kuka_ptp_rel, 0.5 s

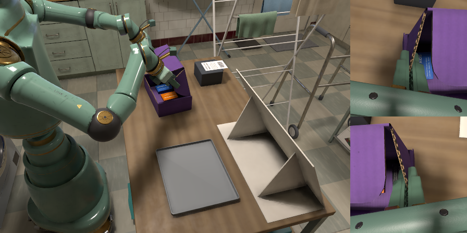R joints 65 37 -61 106 67 -96 75, 586 -159 153, 61 9 -79, 20 -98 4, 2. L joints 70 24 -69 101 66 -103 89, 581 71 154, 62 -7 -78, -17 -98 -5, 2. Torso joints 343. Base. Camera 324 -924 726, 24 70 -68, 95 -32 0

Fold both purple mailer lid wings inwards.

R: PTP_REL {A1 -8.02, A2 -0.48, A3 -4.87, A4 7.84, A5 -25.54, A6 0.38, A7 21.10}
R: GRIP(0.0)
L: PTP_REL {A1 -6.00, A2 -1.68, A3 -6.87, A4 5.37, A5 -21.53, A6 -3.53, A7 21.54}
L: GRIP(0.8)
